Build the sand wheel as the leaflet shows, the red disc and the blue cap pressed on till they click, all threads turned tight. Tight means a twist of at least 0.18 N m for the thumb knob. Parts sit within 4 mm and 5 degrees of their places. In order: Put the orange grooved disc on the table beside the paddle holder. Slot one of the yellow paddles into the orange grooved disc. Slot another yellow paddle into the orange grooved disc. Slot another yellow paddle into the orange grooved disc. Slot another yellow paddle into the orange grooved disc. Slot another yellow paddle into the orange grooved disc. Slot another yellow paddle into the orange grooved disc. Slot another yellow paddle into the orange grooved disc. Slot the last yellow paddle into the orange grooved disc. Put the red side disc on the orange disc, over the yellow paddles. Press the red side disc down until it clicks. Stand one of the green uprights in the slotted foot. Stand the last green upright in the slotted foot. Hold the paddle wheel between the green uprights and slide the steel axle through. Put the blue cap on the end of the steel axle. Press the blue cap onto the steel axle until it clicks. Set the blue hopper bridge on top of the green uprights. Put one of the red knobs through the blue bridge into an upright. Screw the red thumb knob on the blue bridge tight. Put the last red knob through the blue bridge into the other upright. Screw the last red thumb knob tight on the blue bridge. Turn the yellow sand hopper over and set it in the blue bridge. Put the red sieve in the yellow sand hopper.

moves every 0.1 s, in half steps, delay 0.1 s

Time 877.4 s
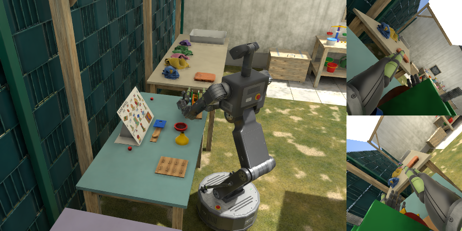C531 R559781822421500561561500579030t556604574i527644597m504654602r483645598l461622585e653767777 L560781821592500540540500408029t556396574i527356597m505347602r483355597l460377585e542763709

hold
R499498498
R498498499 L504498499
R496496499 Le494494502
R494496500 L506498498
R494498500
R496498499 L506496498e494494502
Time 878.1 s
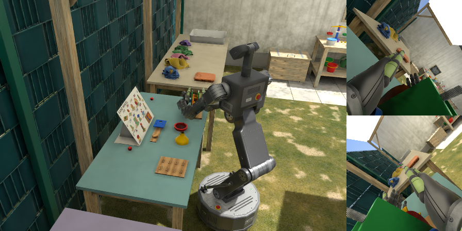C531 R557781822421500561561500579030t556604574i527644597m504654602r483645598l461622585e652767776 L561782821592500540540500408029t556396574i527356597m505347602r483355597l460377585e541762709

L508496498e492492502
R499496498500502500500 Le495494503
R498496499 L508496498
hold
hold
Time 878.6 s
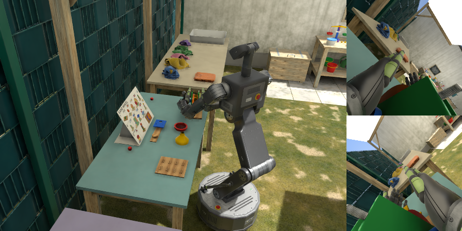C531 R557781822421500561561500579030t556604574i527644597m504654602r483645598l461622585e651767776 L561781821592500539539500408029t556396574i527356597m505347602r483355597l460377585e539761708

L508498500
hold
R498496499
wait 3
L508496500
R499496498501504502500
L508498500
R498496499 L510498499
R496494499499506502500
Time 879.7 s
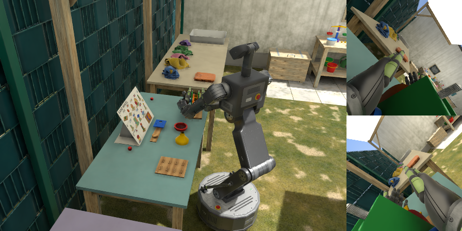C531 R557781822421500561561500579030t556604574i527644597m504654602r483645598l461622585e651767776 L562781821592500539539500408029t556396574i527356597m505347602r483355597l460377585e539761709

L511498501
hold
hold
L513496501499496498500
hold
hold
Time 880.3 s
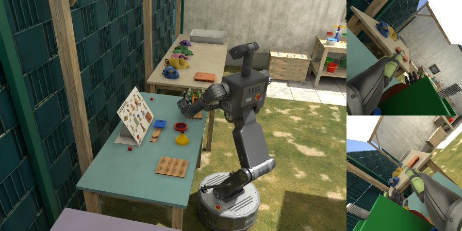C531 R557781822421500561561500579030t556604574i527644597m504654602r483645598l461622585e651767776 L562781821592500538538500408029t556396574i527356597m505347602r483355597l460377585e539761709

hold
L511498501
hold
R495496497
hold
L513498501
hold
hold
R495496497501508502500
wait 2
